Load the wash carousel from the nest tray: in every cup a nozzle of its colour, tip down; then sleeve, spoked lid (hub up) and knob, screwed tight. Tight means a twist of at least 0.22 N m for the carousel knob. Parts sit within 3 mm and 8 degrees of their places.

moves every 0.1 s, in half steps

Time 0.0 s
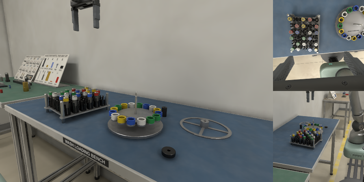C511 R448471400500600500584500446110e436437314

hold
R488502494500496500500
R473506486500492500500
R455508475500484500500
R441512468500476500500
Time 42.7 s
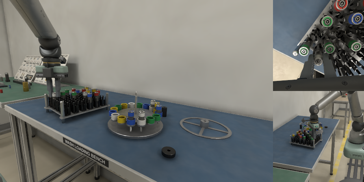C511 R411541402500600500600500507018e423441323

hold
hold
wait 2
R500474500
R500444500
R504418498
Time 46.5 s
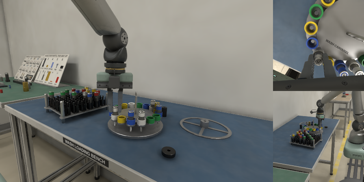C511 R482543367500600500600500507020e440435304

hold
hold
hold
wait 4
R500478500
R496456502
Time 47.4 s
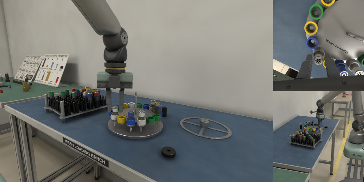C511 R482542367500600500600500507027e440435303

R484442514
R472440533
R456458552
R444482564500498500500
R438496569
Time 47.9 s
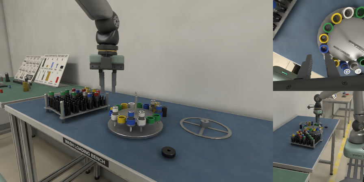C511 R473529378500600500600500508027e439434302

R436500570500498500500e482510546
R438500569
R436502570
R439504568501498502500
R442508565
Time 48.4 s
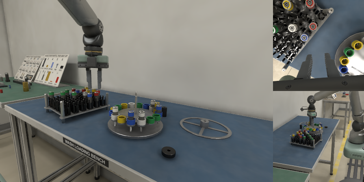C511 R455529397500600500600500509027e434438316

R454514548
R472520531
R487514515
hold
hold
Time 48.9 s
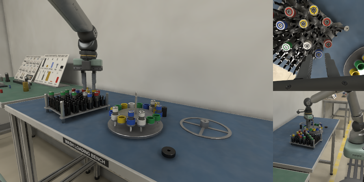C511 R448532405500600500600500509027e431440323

hold
R500516500
R500530500
R500534500
R500530500
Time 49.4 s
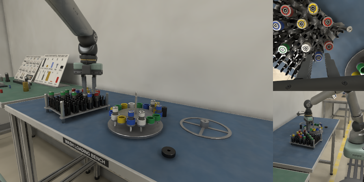C511 R448538405500600500600500509027e431441325

R500520500
R500512500
hold
hold
R500500500500500500473
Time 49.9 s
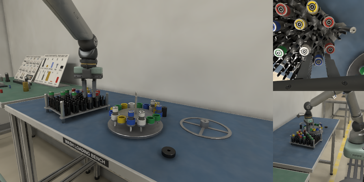C511 R448541405500600500600500509027e431442326

hold
hold
hold
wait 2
R500476500
R502448499
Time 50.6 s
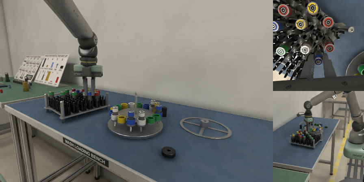C511 R448537405500600500600500509018e431441325

R504422498500498500500
R511410499
R538420495500498500500
R567440493500498500500
R586466490500498500500
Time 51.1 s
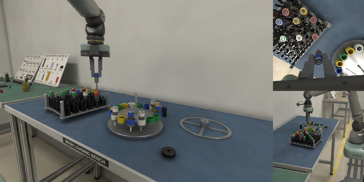C511 R459517404500600500599500511018e434439319

R596490488
R599500489500496500500e516506519
R601500490
R599500489499498498500
R600500488499498498500
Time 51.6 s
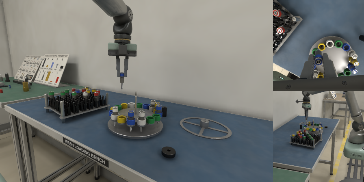C511 R487517400500600500599500514018e440441323

R600504488
R599510489502498499500
R586530490502496499500
R569550492
R539554495
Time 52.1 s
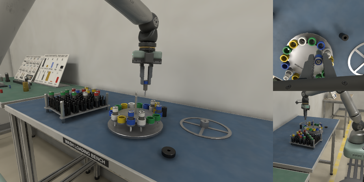C511 R510525398500600500599500516018e450446331

R514544498
R502524499
hold
hold
hold
